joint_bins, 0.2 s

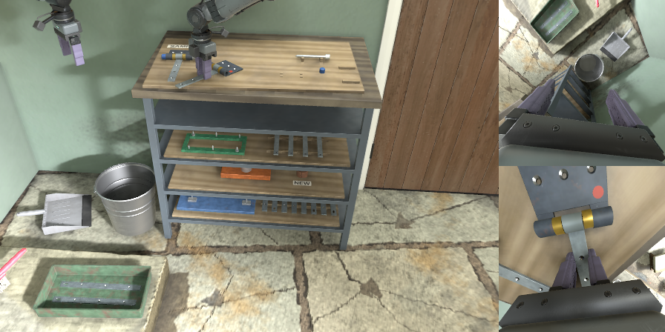R joints -3 25 -59 89 -24 -64 -64, 186 -91 865, 0 0 -100, -53 -85 0, 25. L joints -57 3 17 114 -28 -55 -18, 54 328 938, 0 0 -100, 57 82 0, 94. Torso joints 725. Base. Camera -1191 -626 1590, 76 20 -61, 26 -97 0

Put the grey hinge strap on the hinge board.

128 128 128 127 129 129 128 0 128 128 128 128 128 128 128 255 128 128 128 128
